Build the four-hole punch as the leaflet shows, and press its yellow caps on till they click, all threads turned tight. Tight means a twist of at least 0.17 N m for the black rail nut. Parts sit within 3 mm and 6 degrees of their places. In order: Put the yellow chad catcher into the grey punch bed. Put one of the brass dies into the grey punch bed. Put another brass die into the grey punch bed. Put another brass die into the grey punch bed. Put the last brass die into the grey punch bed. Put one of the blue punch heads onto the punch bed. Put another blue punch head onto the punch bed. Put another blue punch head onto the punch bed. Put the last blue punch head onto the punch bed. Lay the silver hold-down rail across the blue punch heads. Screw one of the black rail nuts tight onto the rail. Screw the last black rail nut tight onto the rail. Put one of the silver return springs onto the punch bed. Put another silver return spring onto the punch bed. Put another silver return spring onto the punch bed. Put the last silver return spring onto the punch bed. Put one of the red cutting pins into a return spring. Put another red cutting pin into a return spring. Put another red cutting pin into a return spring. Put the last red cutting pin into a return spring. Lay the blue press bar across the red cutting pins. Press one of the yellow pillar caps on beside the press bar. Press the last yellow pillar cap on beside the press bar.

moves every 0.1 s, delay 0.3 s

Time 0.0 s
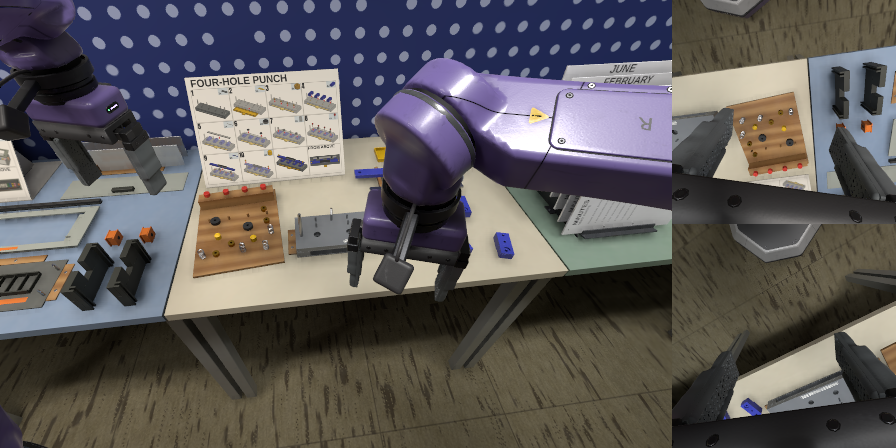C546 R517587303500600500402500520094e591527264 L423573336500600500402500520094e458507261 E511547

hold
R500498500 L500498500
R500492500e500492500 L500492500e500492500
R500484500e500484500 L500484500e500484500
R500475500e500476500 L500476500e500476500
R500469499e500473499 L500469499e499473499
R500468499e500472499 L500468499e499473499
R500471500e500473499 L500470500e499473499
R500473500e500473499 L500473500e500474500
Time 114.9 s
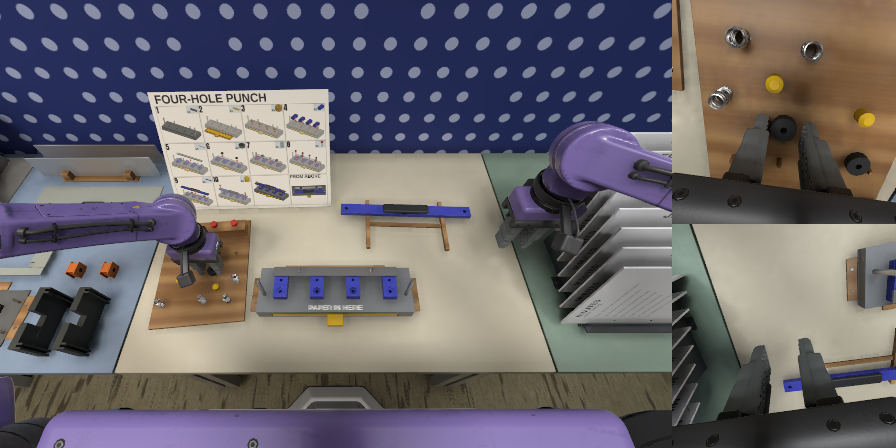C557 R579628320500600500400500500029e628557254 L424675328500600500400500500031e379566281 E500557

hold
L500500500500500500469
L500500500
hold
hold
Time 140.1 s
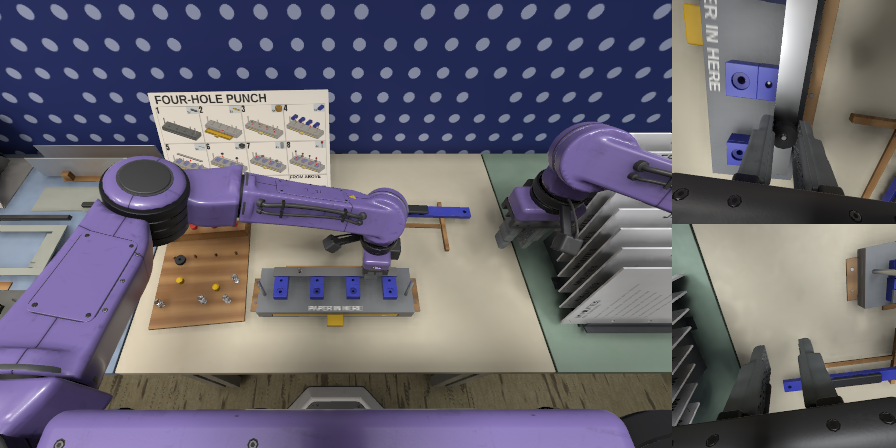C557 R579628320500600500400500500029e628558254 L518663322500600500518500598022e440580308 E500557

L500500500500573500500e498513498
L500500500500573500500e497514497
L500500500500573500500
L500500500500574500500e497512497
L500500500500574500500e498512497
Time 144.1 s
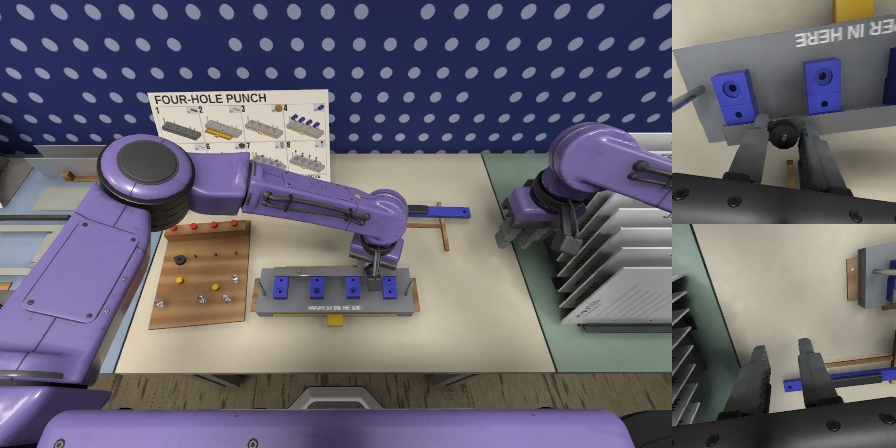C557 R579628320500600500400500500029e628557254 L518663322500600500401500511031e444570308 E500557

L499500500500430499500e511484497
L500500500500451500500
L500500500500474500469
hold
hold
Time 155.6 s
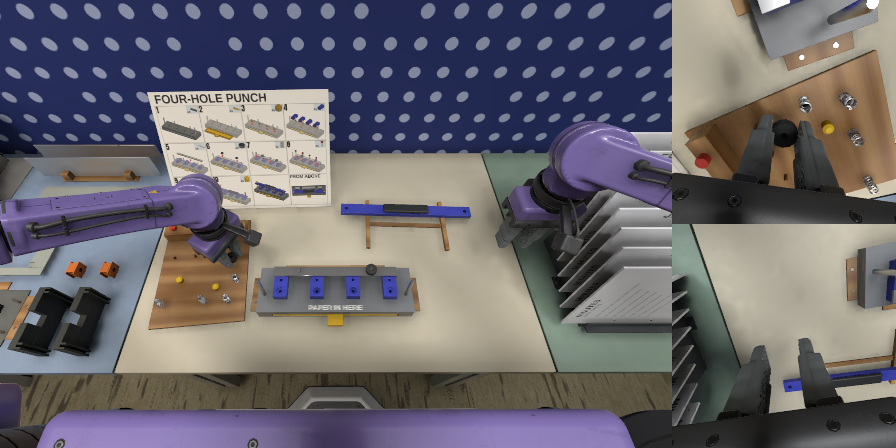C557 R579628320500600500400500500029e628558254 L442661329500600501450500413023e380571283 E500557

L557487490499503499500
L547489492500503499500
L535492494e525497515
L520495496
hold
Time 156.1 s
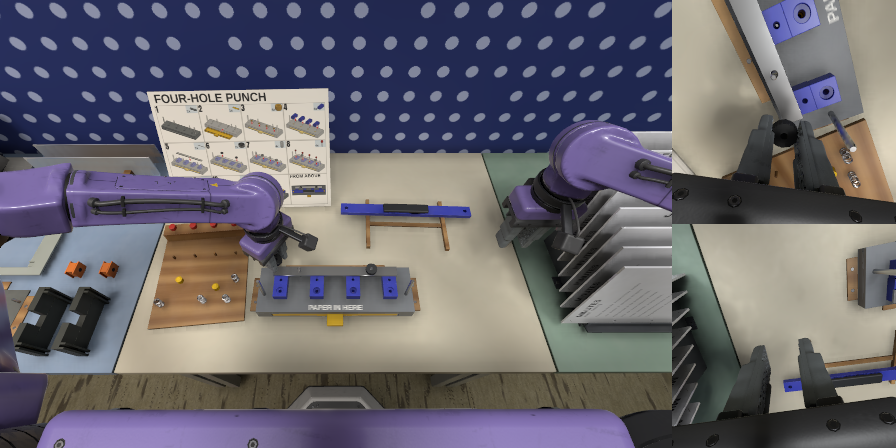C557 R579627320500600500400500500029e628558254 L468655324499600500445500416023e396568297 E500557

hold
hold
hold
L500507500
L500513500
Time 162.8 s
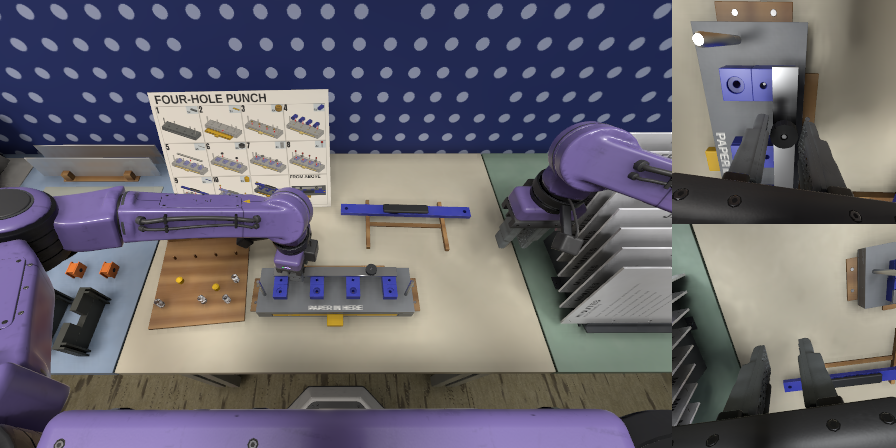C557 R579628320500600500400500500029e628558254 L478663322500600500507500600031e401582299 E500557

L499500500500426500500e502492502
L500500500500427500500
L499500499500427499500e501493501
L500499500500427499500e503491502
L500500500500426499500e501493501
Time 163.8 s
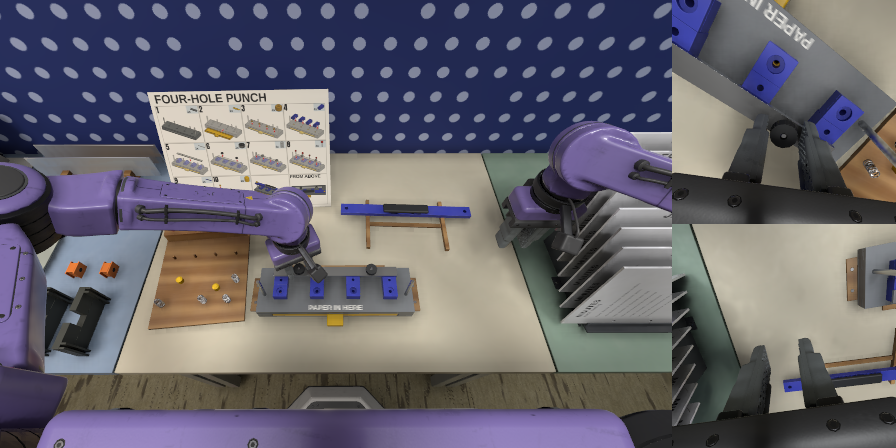C557 R579628320500600500400500500029e628558254 L478662322500600500414500449031e403574301 E500557

hold
hold
L500500500500504500500
L500500500500525500500
L500500500500548500500e496506498
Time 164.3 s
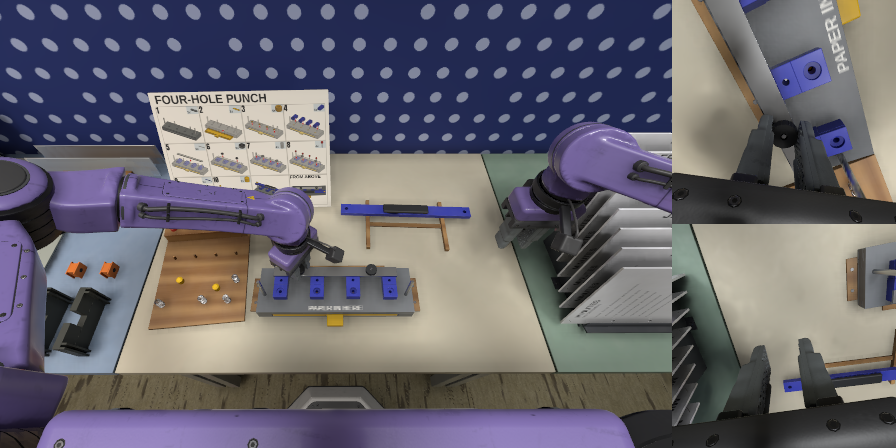C557 R579628320500600500400500500029e628558254 L478663322500600500444500417024e404573302 E500557

L500500500500565500500
L500500500500571500500e495511497
L500500500500573500500e495510497
L500500500500574500500e496512497
L500500500500574500500
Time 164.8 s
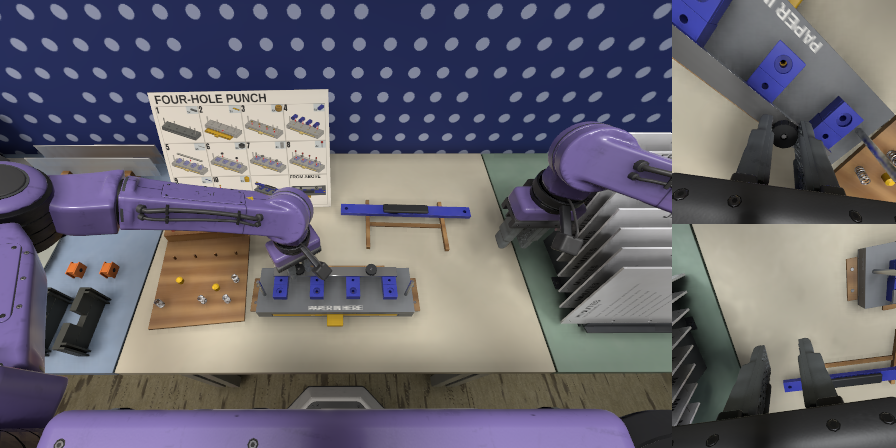C557 R579628320500600500400500500029e628558254 L478662322500600500405500468024e403575301 E500557

L500500500500574500500e496510497
R500500500 L500500500500573500500
L500500500500573500500e497511497
L500500500500573500500
L500500500500574500500e497510497
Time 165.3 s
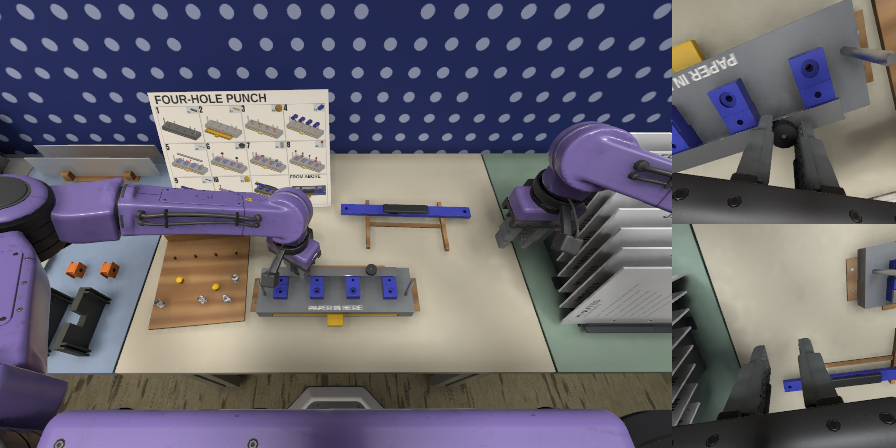C557 R579628320500600500400500500029e628558254 L478662322500600500421500562024e402578300 E500557

L500500500500574500500
L500500500500574500500e497509497
L500500500500573500500e498510497
L500500500501573500500
L500500500501573500500e498509497
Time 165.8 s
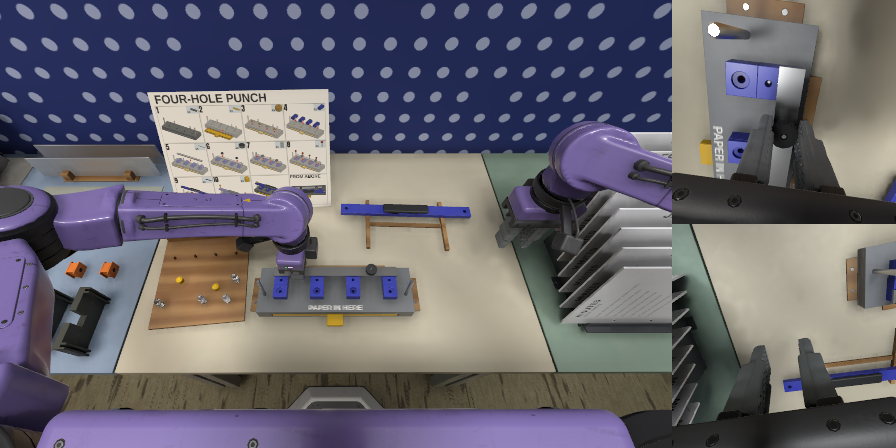C557 R579628321500600500400500500029e628558254 L478662322500600500529500596024e401582299 E500557

L500500500500574500500
L500500500500574500500e498509497
L500500500500574500500
L500500500501573500500e498508497
L500500500501573500500
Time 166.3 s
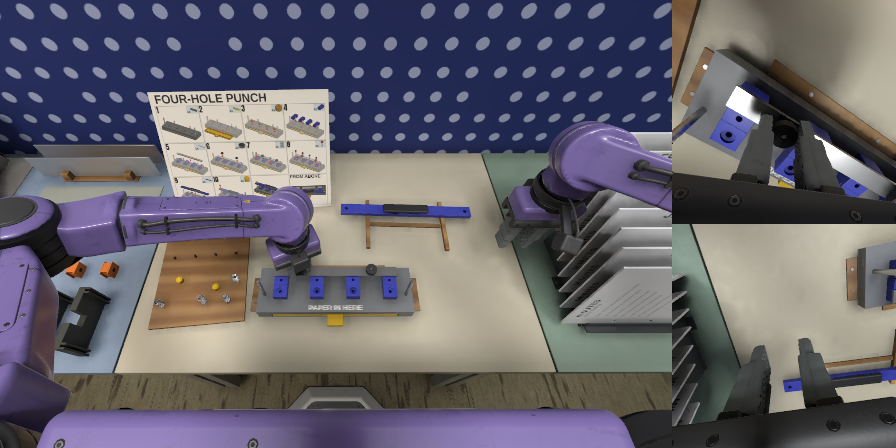C557 R579628321500600500400500500029e628558254 L478662322500600499596500530024e400585298 E500557

L500500500500574500500e497509496
L500500500500570500500
L500500500500550500500
hold
hold
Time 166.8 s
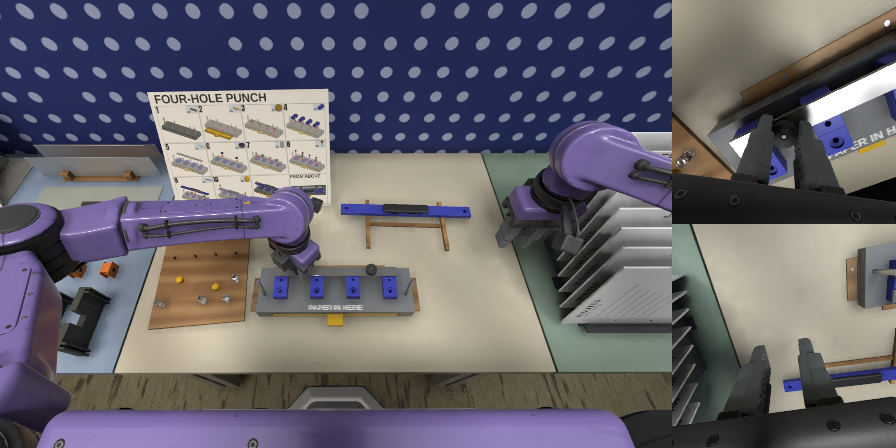C557 R579628321500600500400500500029e628558254 L478662322500600500570500429024e400588297 E500557

hold
hold
L500500500500500500510
L500500500500500500507
L500500500500496500500
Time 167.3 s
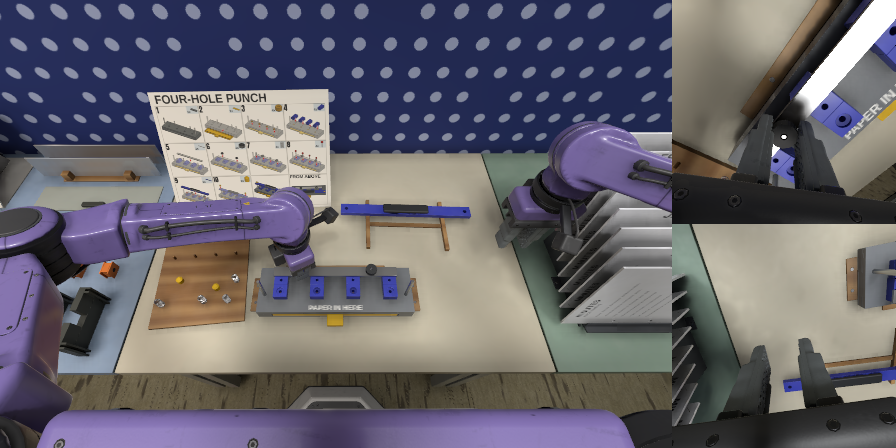C557 R579628321500600500400500500029e628558254 L478663322500600500544500410024e400589297 E500557

L500500500500476500500e499499500
L499500499500453500500e499498500
L499500499500435500500
L500500500500428500500e500494502
L501499500500427500500
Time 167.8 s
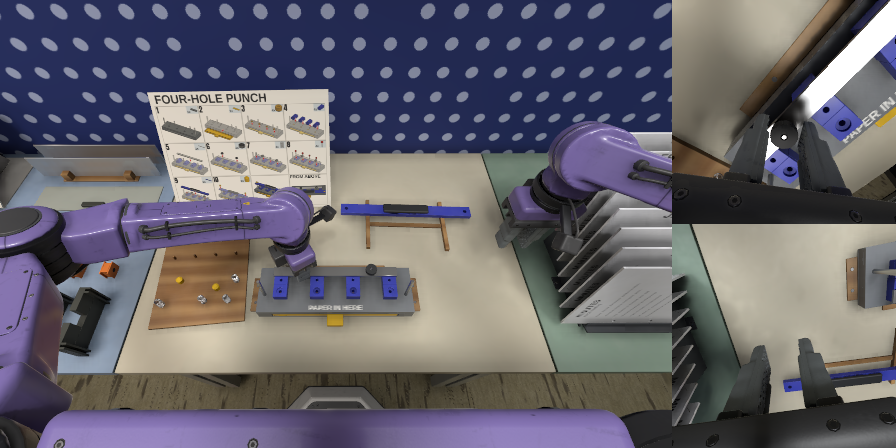C557 R579628321500600500400500500029e628558254 L478663322500600500556500417031e400589297 E500557

L500500500500427500500e501495502
L500499500500427500500
L500500500500426500500e501493502
L500500500500426500500e501493502
L500500500500426500500
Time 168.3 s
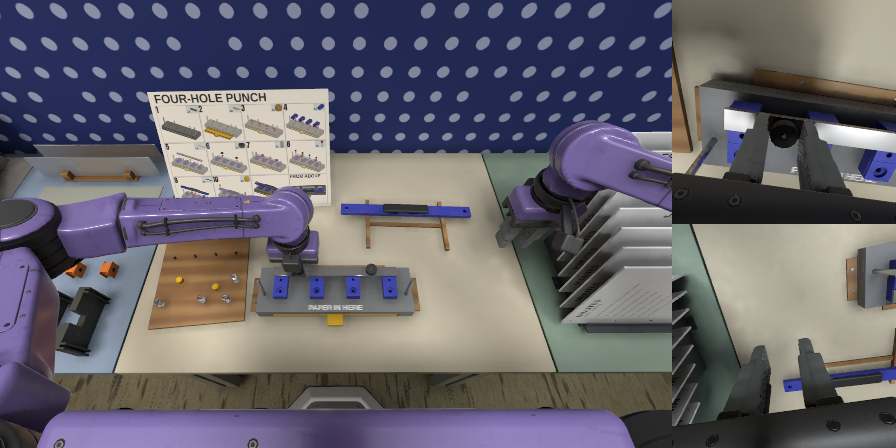C557 R579628321500600500400500500029e628558254 L478662322500600500600500507031e400586298 E500557

L500500500500427500500e501493502
L500500500500427500500
L500500500500427500500e501493502
L500500500500426500500e502495502
L500500500500426500500
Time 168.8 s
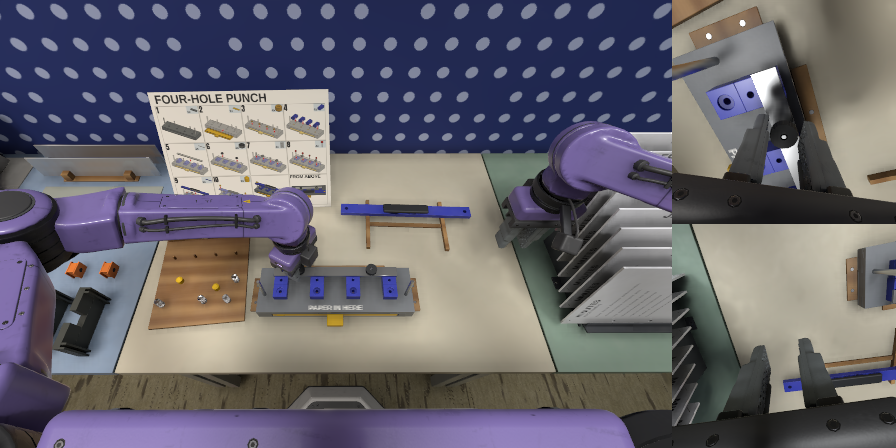C557 R579628321500600500400500500029e628558254 L478663322500600500529500596031e401583299 E500557

L500500499500426500500e501491502
L500500500500427500500
L500500500500427499500e502491502
L500500500500427499500e503494502
L499500500500426499500
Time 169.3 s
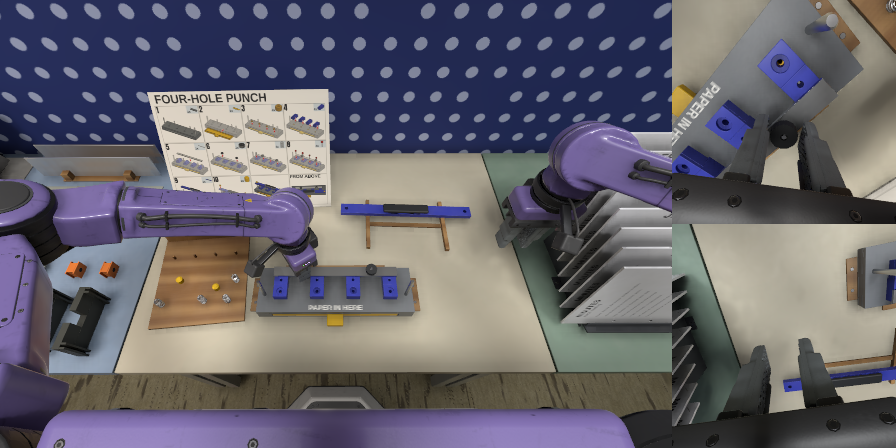C557 R579628321500600500400500500029e628558254 L478663322500600500436500577031e402580300 E500557

L500499500500426500500e502491502
L500499500500426500500
L500500499500427500500e503492502
L500500500500431500500
L500500500500451499500
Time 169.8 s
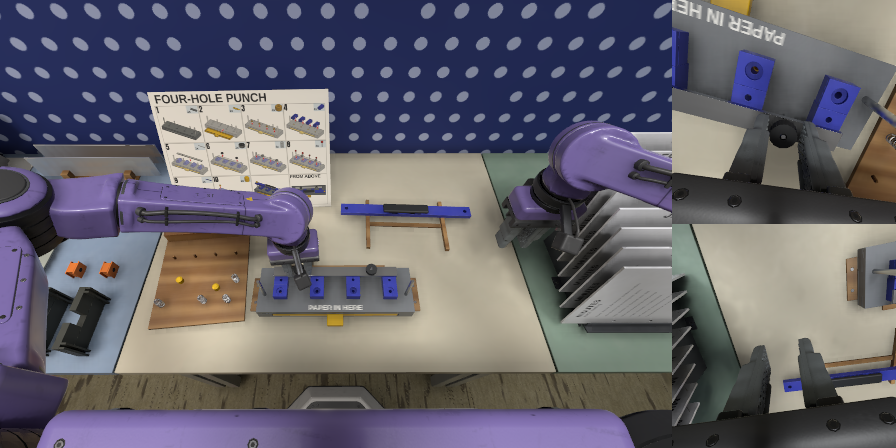C557 R579628321500600500400500500029e628558254 L478663322500600500405500468031e403575301 E500557

L500500500500474499469
hold
hold
hold
L500500500500504500500e498504499
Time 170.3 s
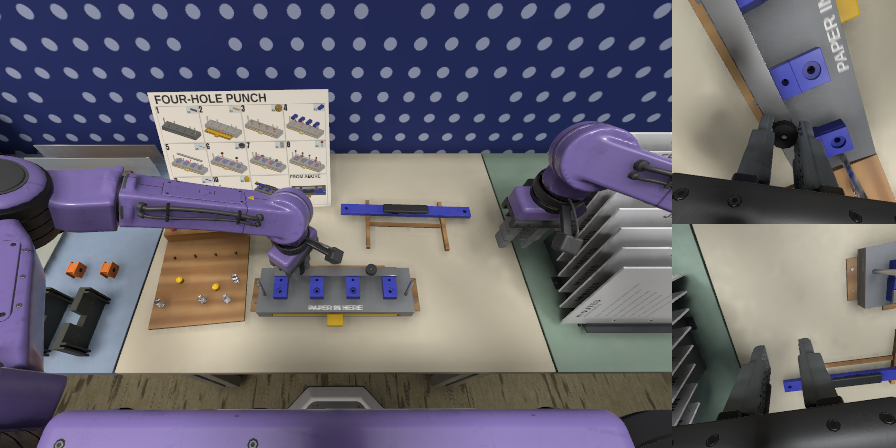C557 R579628321500600500400500500029e628558254 L478663322500600500443500418022e404572302 E500557

L500500500500524500500e499508499
L500500500500548500500
L500500500500565500500e497509498
L500500500500572500500e495510497
L500500500500573501500
L500500500500574501500e498511498
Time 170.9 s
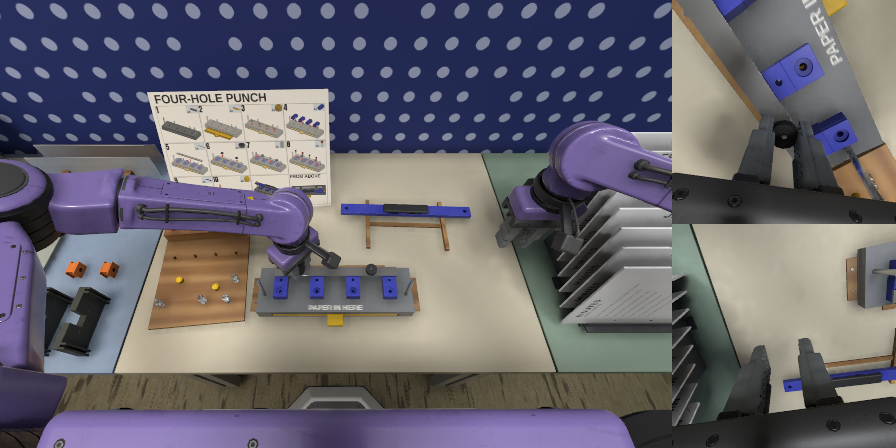C557 R579628321500600500400500500029e628558254 L478663322500600500426500433022e404574301 E500557

L500500500500573501500
L500500500500573500500e496510497
L500500500500573500500e496509497
L500500500500574500500
L500500500500574500500e499509498
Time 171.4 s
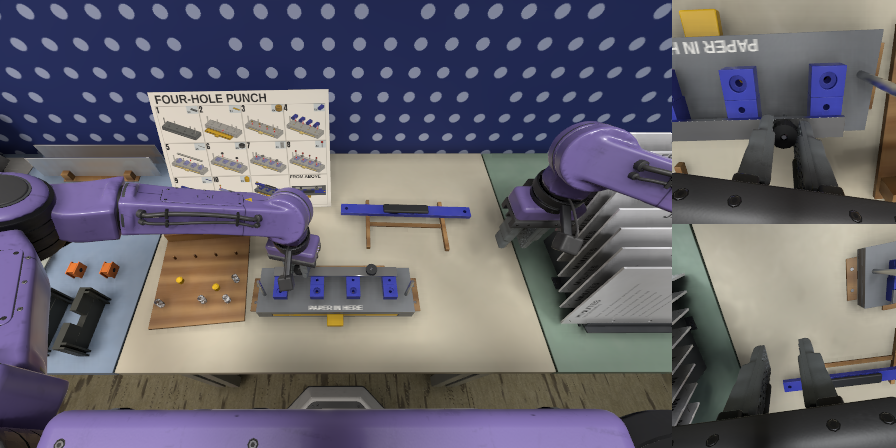C557 R579628321500600500400500500029e628558254 L478663322500600500406500533022e402578300 E500557

L500500500500574500500
L500500500501573500500e498510497
L500500500501573500500
L500500500501573500500e498510497
L500500500501574500500
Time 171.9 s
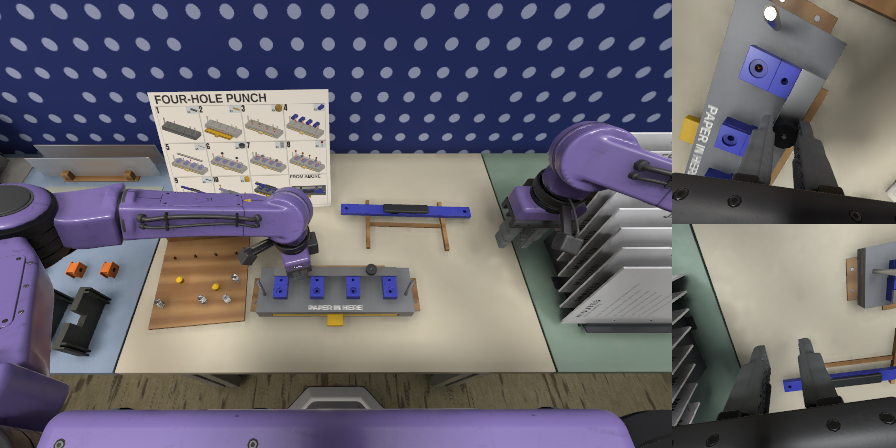C557 R579628321500600500400500500029e628558254 L478663322500600499486501599022e401582299 E500557

L499500500501574500500e498509497
L500500500501574500500e498509497
L500500500500573500500
L500500500500573500500e498508497
L500500500500574500500
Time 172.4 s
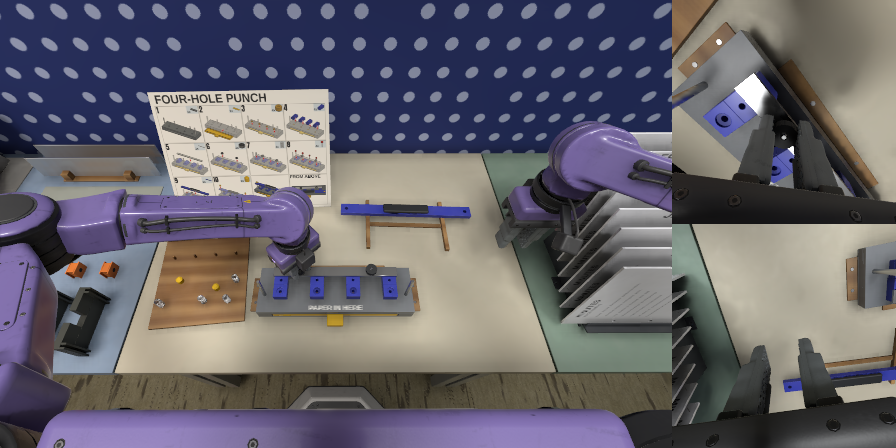C557 R579628321500600500400500500029e628558254 L478663322500600499581500559022e401585298 E500557

L500500500500574500500e497509496
L500500500500574500500
L500500500500569500500e498508497
L500500500500549500500
L500500500500526500500
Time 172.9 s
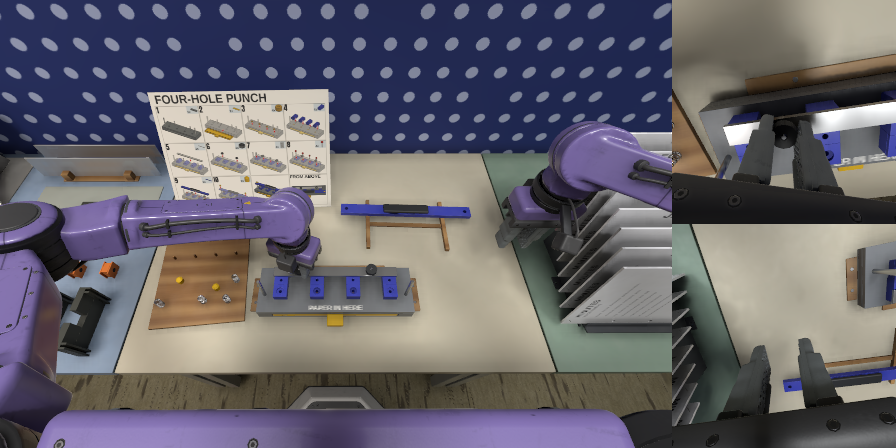C557 R579628321500600500400500500029e628558254 L478663322500600500584500446022e400589297 E500557

hold
hold
hold
L500500500500500500510
L500500500500500500509
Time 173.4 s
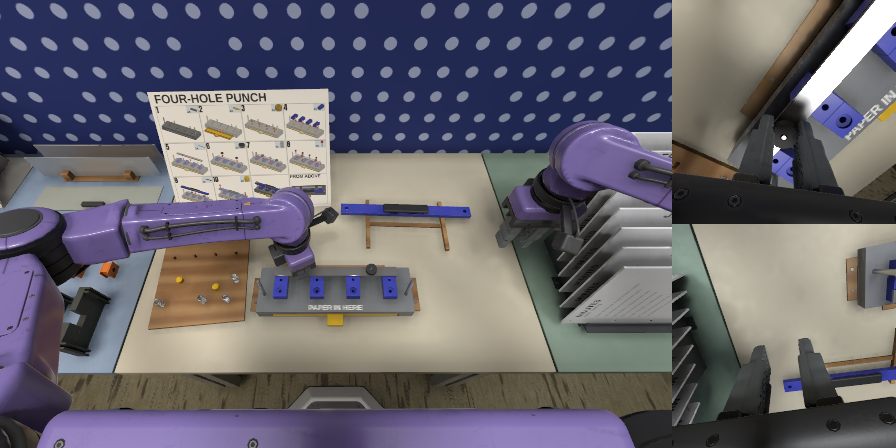C557 R579628321500600500400500500029e628558254 L478663322500600500544500410022e400590297 E500557

hold
hold
L500500499500496500500
L500500499500476500500e499498500
L500500500500453500500
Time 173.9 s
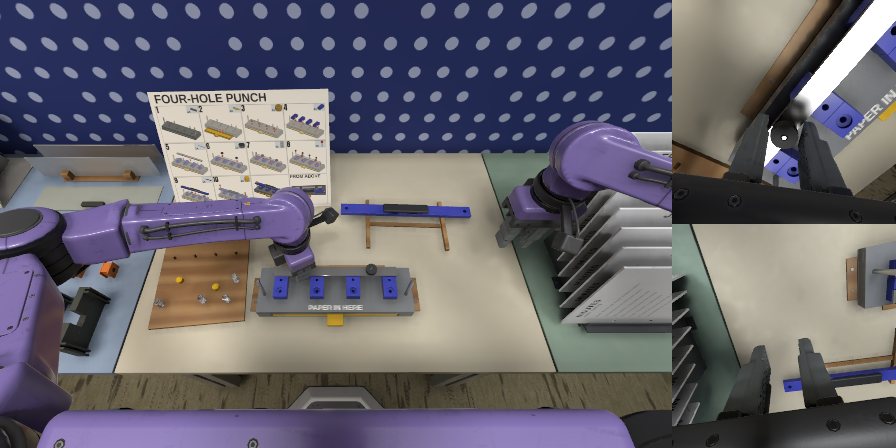C557 R579628321500600500400500500029e628558254 L478663322500600500543500410031e400590297 E500557

L499500500500435500500e500495501
L500500500500428500500
L500500500500426500500e499495501
L500500500500426500500
L500499500500427500500e500493502
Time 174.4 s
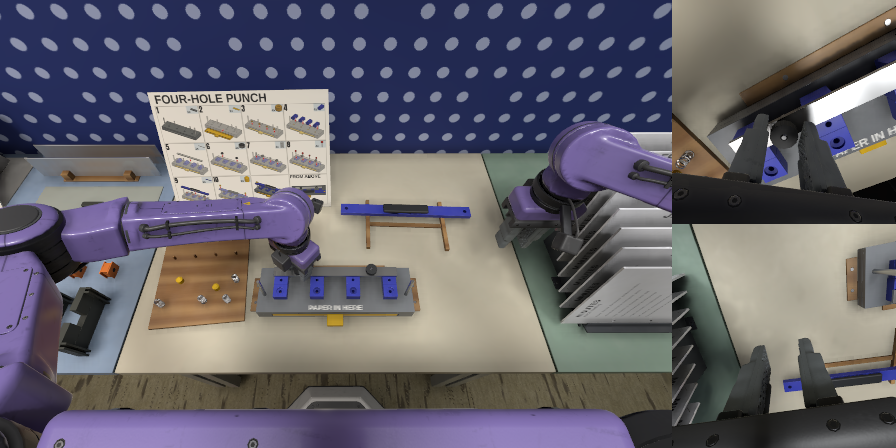C557 R579628321500600500400500500029e628558254 L478663322500600500584500445031e400589297 E500557

L500499500500427500500e501493502
L500500500500427500500
L500500500500426500500e501494502
L500500500500426500500
L500500500500426500500e501494502
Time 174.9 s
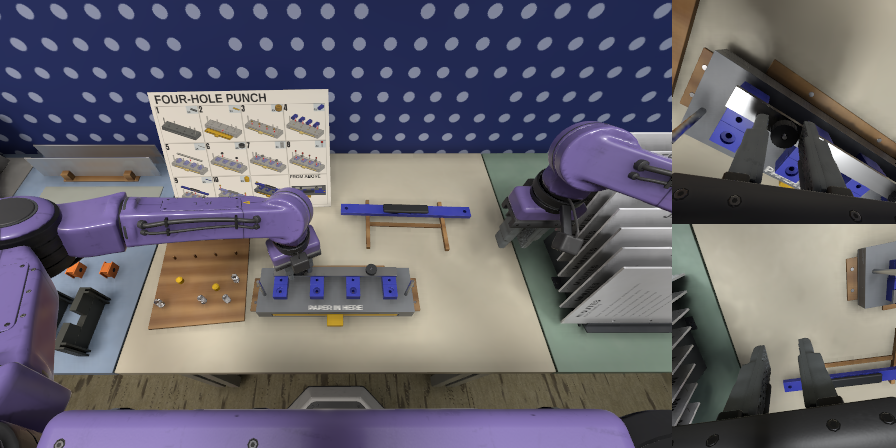C557 R579628321500600500400500500029e628558254 L478663322500600499587500549031e400586298 E500557

L500499500500427500500
L500500500500427500500e502494502
L500500500500427500500
L500500500500426500500e502494502
L500500500500426500500
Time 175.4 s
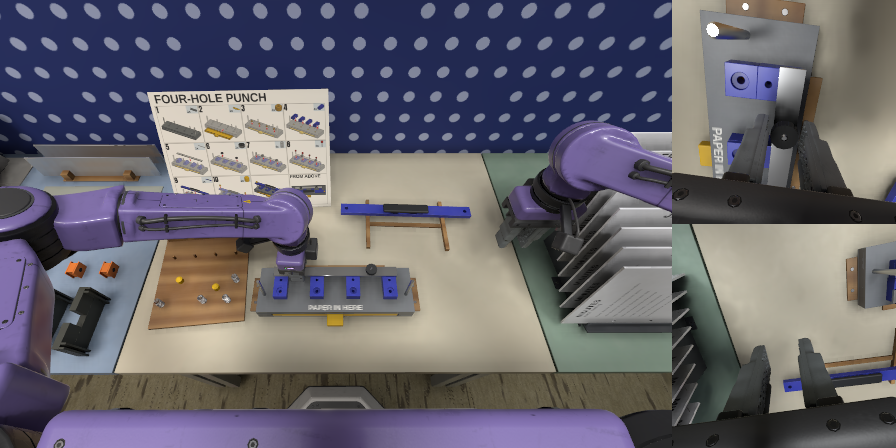C557 R579628321500600500400500500029e628558254 L478663322500600500486500599031e401581299 E500557

L500500500500427500500e502493502
L500500500500427499500
L499500500500427499500e503492502
L499500500500426499500e503492502
L500500499499426500500e503494502
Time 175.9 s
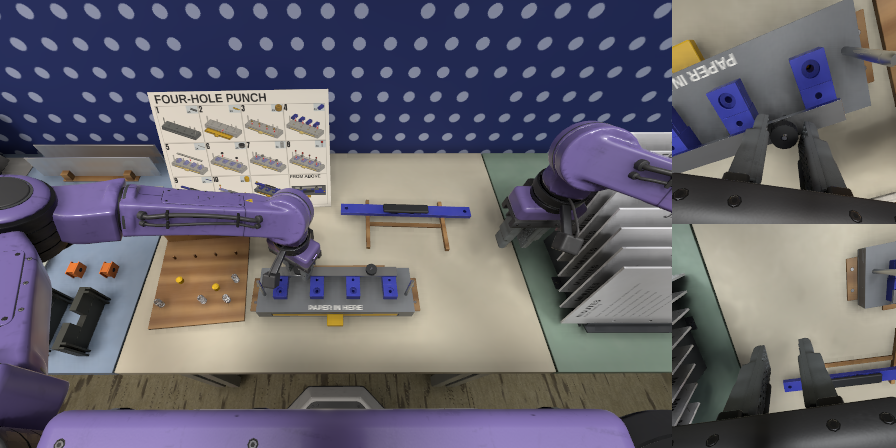C557 R579628321500600500400500500029e628558254 L478663322500600501410500543031e402579300 E500557

L500499500499426500500
L500500500500431500500e503492502
L500500500500451500500
L500500500500474500469
hold
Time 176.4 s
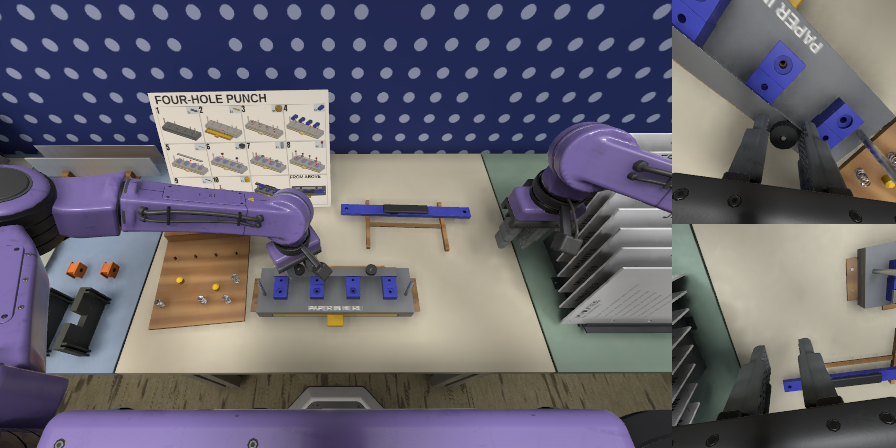C557 R579628321500600500400500500029e628558254 L478663322500600500427500432031e404574301 E500557

hold
hold
L500500500500504500500
L500500500500525500500
L500500500500548500500e496506498
L500500500500565500500
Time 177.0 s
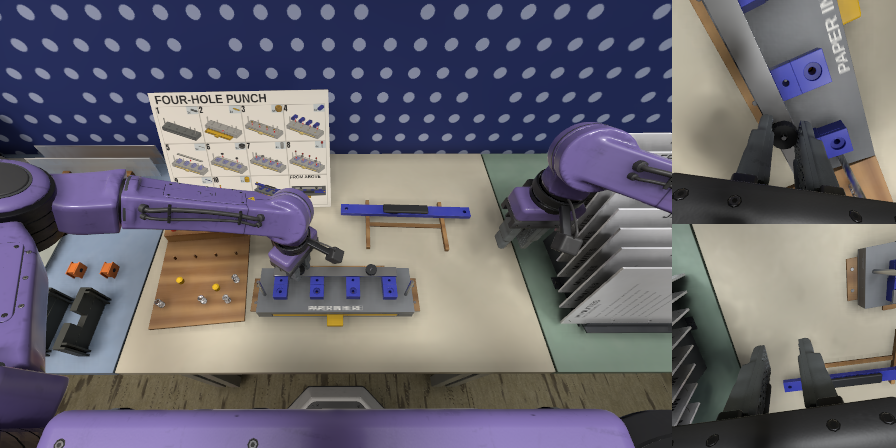C557 R579628321500600500400500500029e628558254 L478663322500600500444500417024e404574302 E500557

L500500500500571500500e495511497
L500500500500573500500
L500500500500574500500e496512497
L500500500500574500500
L500500500500574500500e497512497
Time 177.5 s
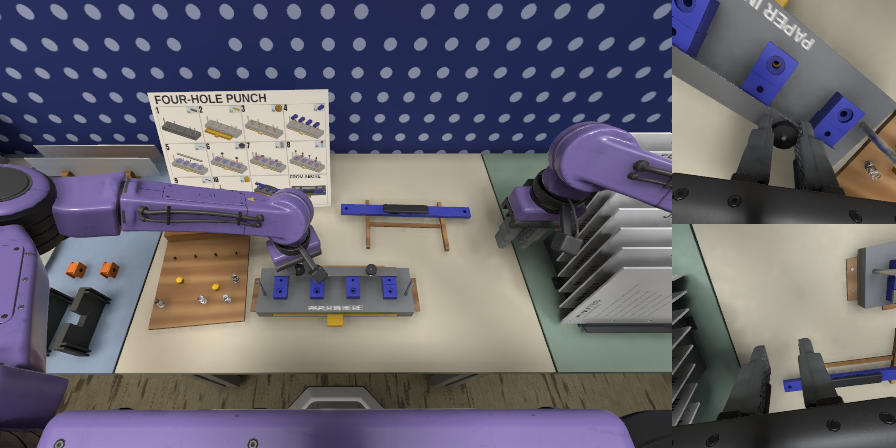C557 R579628321500600500400500500029e628558254 L478663322500600500405500468024e403576301 E500557

L500500500500573500500
L500500500500573500500e497510497
L500500500500573500500
L500500500500574500500e497509497
L500500500500574500500
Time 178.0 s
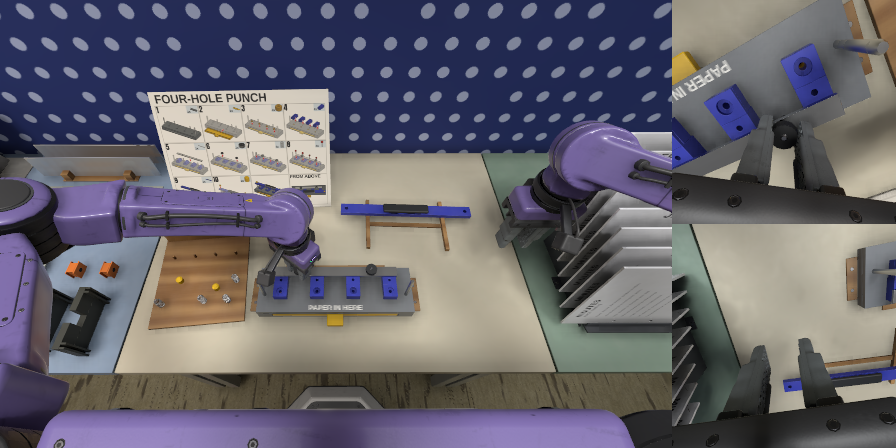C557 R579628321500600500400500500029e628558254 L478663322500600500428500570024e402580300 E500557

L500500500500574500500e498509497
L500500500500573500500e498509497
L500500500500573500500
L500500500500573500500e499507498
L500500500500574500500e499507498
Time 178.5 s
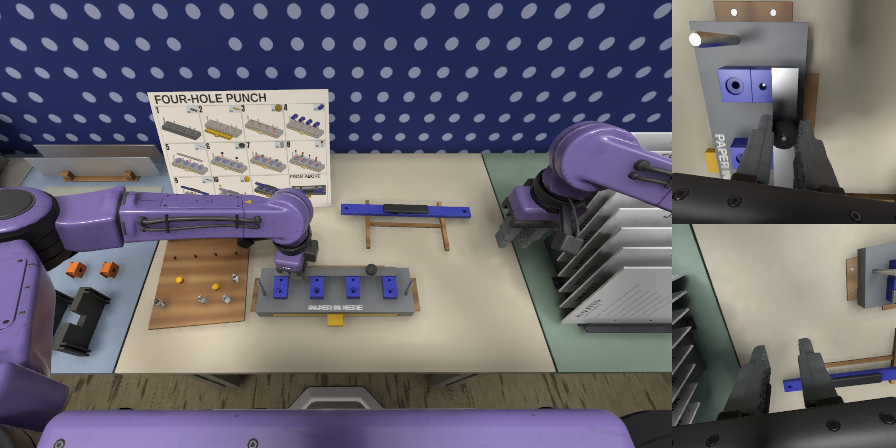C557 R579628321500600500400500500029e628558254 L478663322500600500539500592024e401584299 E500557

L500500500500574500500e499510497
L500500500500574500500
L500500500500573500500e498508497
L500500500500573500500
L499500500500573500500e499508497
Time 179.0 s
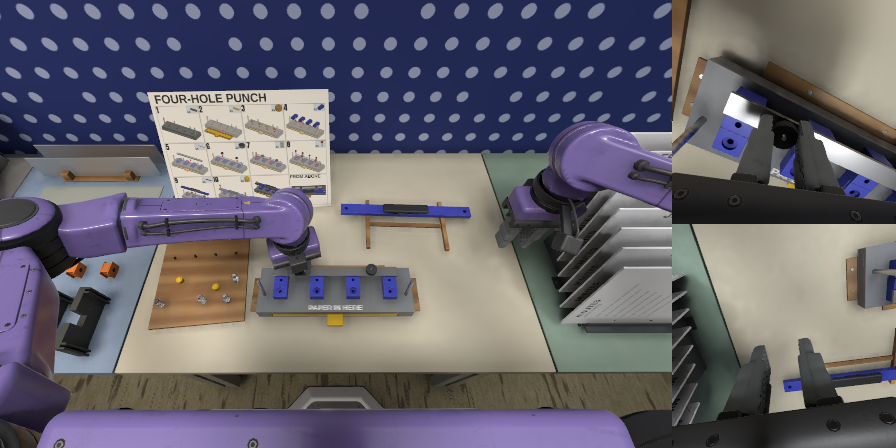C557 R579628321500600500400500500029e628558254 L478663322500600500600500508024e400587297 E500557

L499500500500570500500
L499500500501550500500
hold
hold
hold
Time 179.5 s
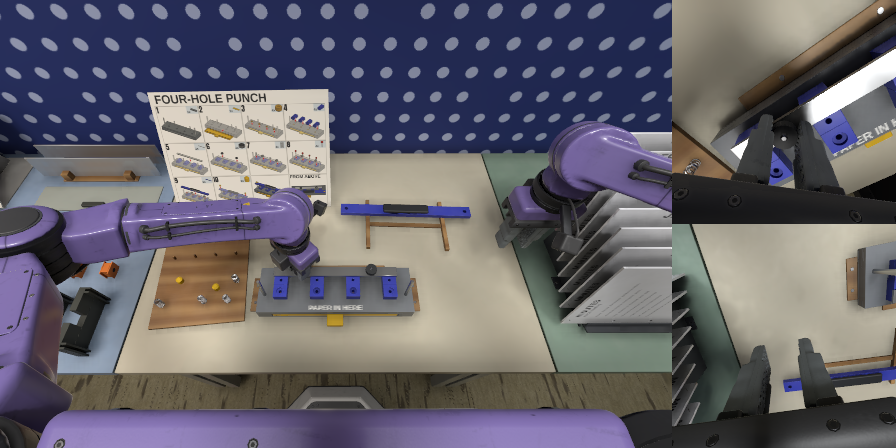C557 R579628321500600500400500500029e628558254 L478663322500600499563500422024e400589297 E500557

hold
L500500500500500500510
L500500500500500500507
hold
hold
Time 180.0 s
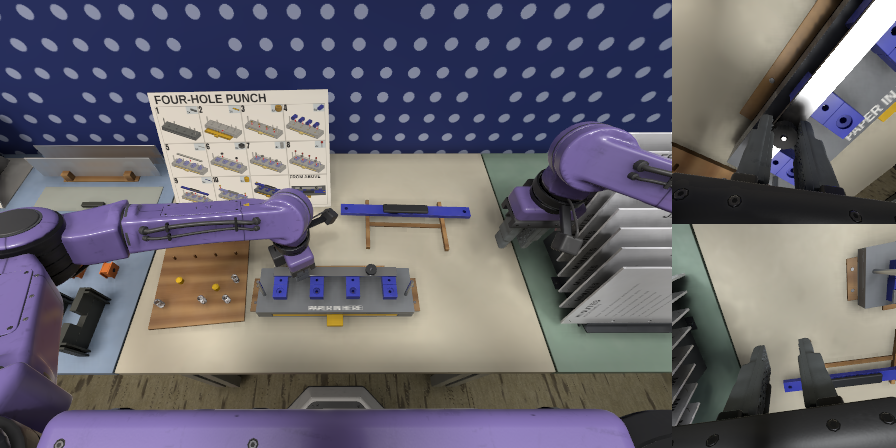C557 R579628321500600500400500500029e628558254 L478663322500600500544500410024e400590297 E500557

L500500500500496500500e500503499
L500500499500476500500e500501500
L499500499500452500500
L499500500500435500500e501495502
L500499500500428500500
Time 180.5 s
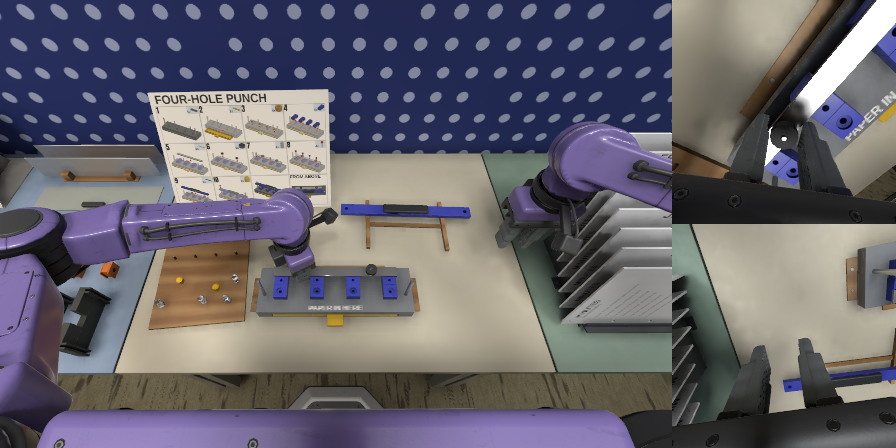C557 R579628321500600500400500500029e628558254 L478663322500600500550500413031e400590297 E500557

L500500500500427500500e502495502
L500500500500427500500
L500500500500427500500e501495502
L500499500500426500500
L500500499500426500500e502496502
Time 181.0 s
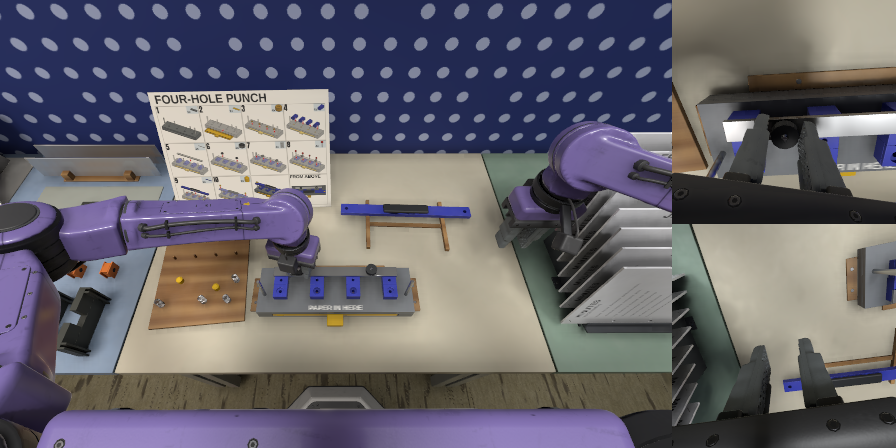C557 R579628321500600500400500500029e628558254 L478663322500600500599500486031e400588297 E500557

L500499500500426500500
L500500500499427500500e502495502
L500500500500427500500
L500500500500427500500e502495502
L500500500500427500500
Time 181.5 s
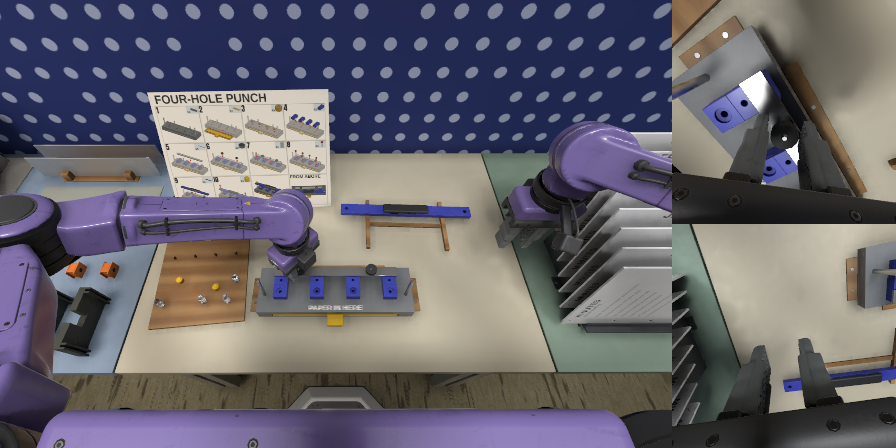C557 R579628321500600500400500500029e628558254 L478663322500600500558500582031e400585298 E500557

L500500500500426500500e501493502
L500500500500426500500
L500500500500426500500e502494502
L500500500500427500500
L500500500500427499500e500493501
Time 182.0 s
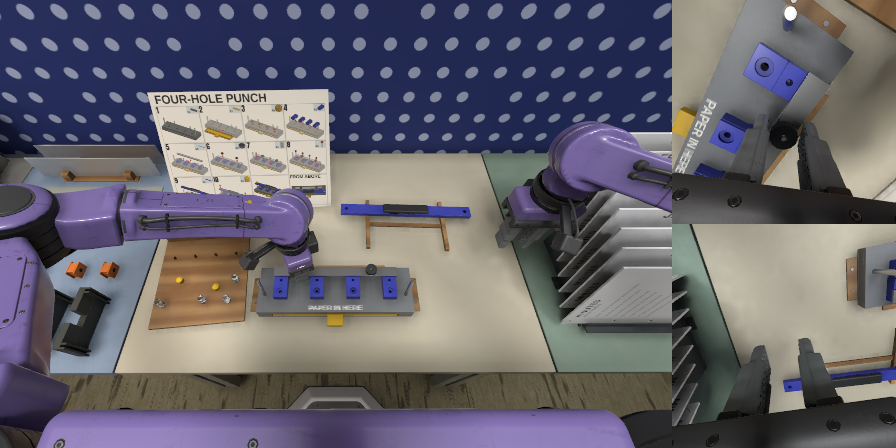C557 R579628321500600500400500500029e628558254 L478663322500600500455500589031e401581299 E500557

L500500500500427499500
L500500500500426499500e503493502
L500499500500426500500
L500500500500426500500e503493502
L500500500500431500500
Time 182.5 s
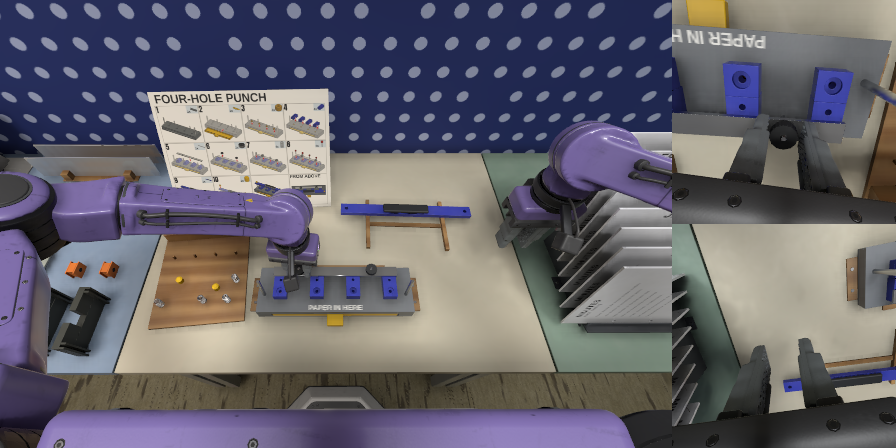C557 R579628321500600500400500500029e628558254 L478663322500600500400500501031e402578300 E500557

L500500500500451500500
L500499500500474500469
hold
hold
hold
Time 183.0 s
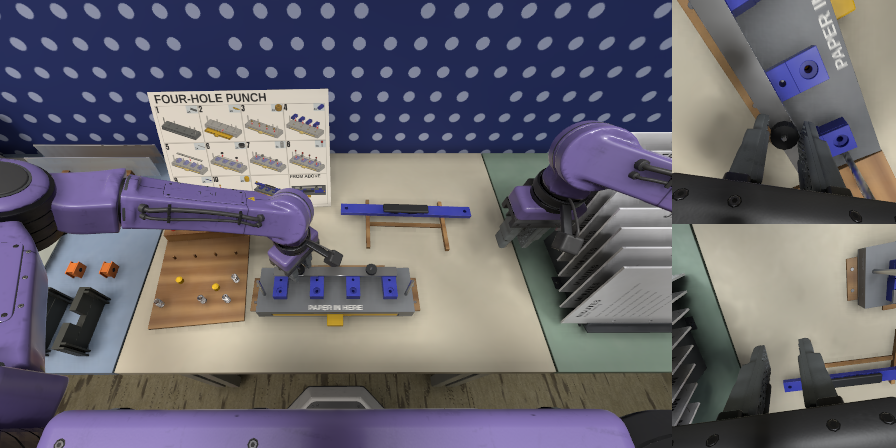C557 R579628321500600500400500500029e628558254 L478663322500600500441500419031e404574302 E500557

hold
hold
hold
hold
L500500500500504500500
L500500500500523500500e496506498
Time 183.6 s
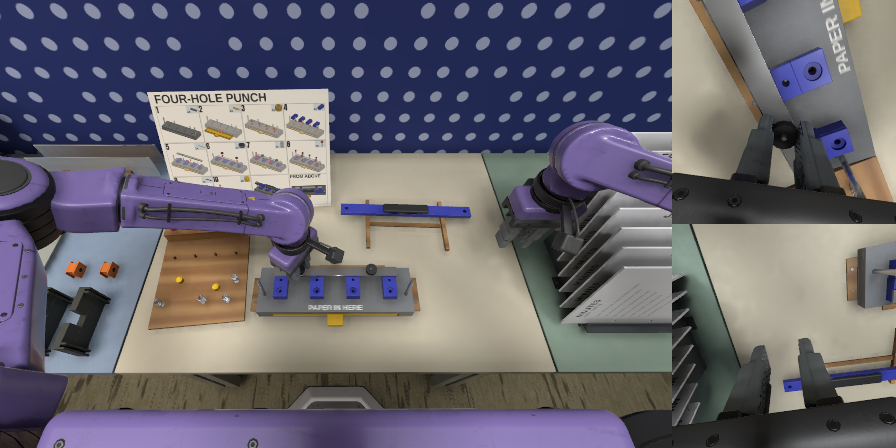C557 R579628321500600500400500500029e628558254 L478663322500600500444500417024e404573302 E500557

L500500500500546500500
L500500500500563500500e495511497
L500500500500569500500
L500500500500570500500e496511497
L500500500500570500500
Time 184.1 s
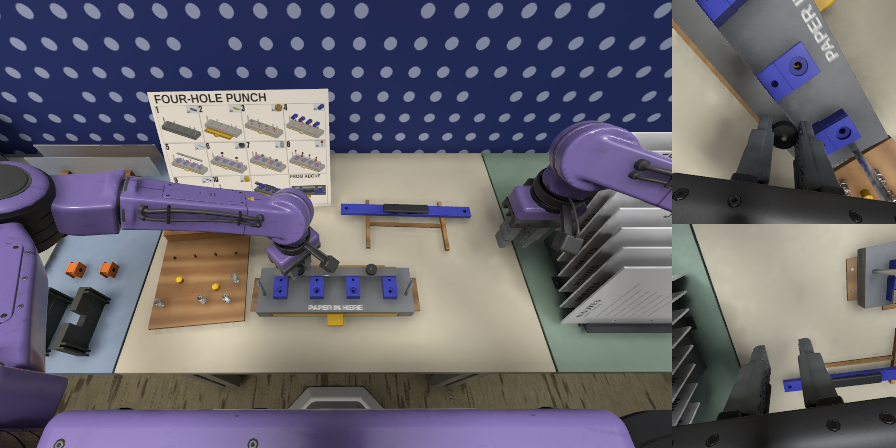C557 R579628321500600500400500500029e628558254 L478663322500600500421500439024e404574301 E500557

L500500500500570500500e496510497
L500500500500571500500
L500500500500571500500e497511497
L500500500500571500500
L500500500500570500500e497510497
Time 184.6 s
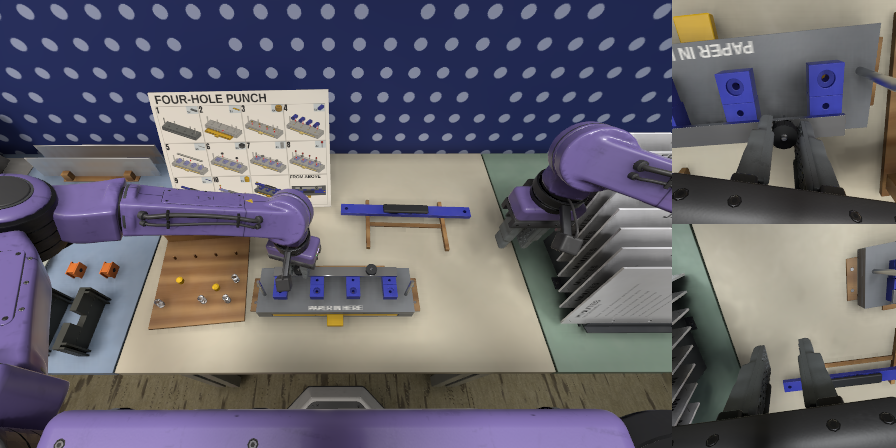C557 R579628321500600500400500500029e628558254 L478663322500600500412500547024e402579300 E500557

L500500500500570500500
L500500500500571500500e497509497
L500500500500571500500
L500500500500571500500e500509498
L499500500500570500500
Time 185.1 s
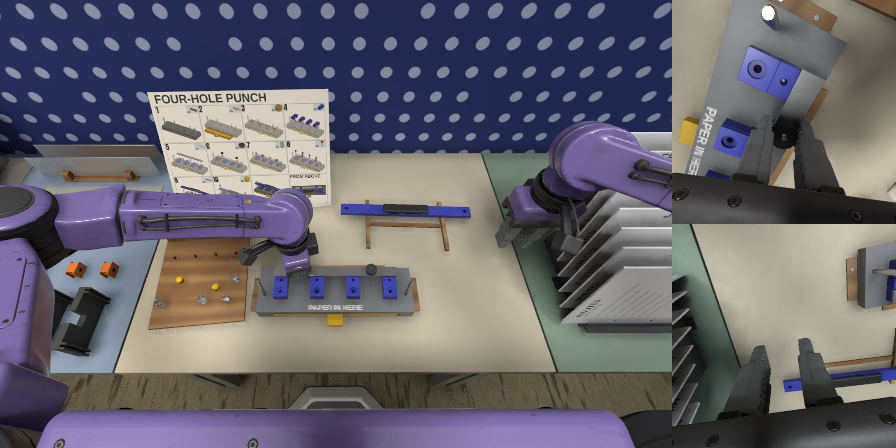C557 R579628321500600500400500500029e628558254 L478663322500600500497500600024e401582299 E500557

L499500500500570500500e499510497
L499500500500571500500
L500500500500571500500e498509497
L500500500500567500500
L500500500501547500500
